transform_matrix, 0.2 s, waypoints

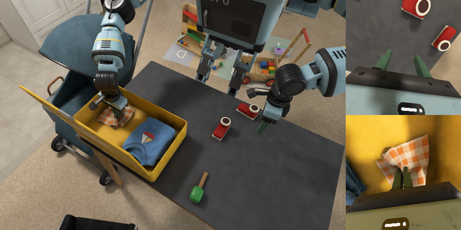R 591 -246 29, 0 -4 -100, 0 -100 4, 4. L 405 303 151, 9 0 -100, -99 -9 -9, 60. Base. Camera 927 246 806, -48 -30 -82, -53 85 0
right matrix: 1.000 0.004 0.002 0.591 0.004 -0.999 -0.044 -0.246 0.002 0.044 -0.999 0.029; gripper: 0.004
left matrix: 0.089 -0.992 0.091 0.405 -0.996 -0.089 -0.001 0.303 0.009 -0.090 -0.996 0.151; gripper: 0.060
base: 0.000 0.000 0.000

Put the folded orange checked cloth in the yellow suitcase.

right matrix: 1.000 0.004 0.007 0.590 0.004 -0.999 -0.051 -0.241 0.007 0.051 -0.999 0.028; gripper: 0.006
left matrix: 0.084 -0.992 0.093 0.405 -0.996 -0.085 -0.005 0.303 0.012 -0.092 -0.996 0.152
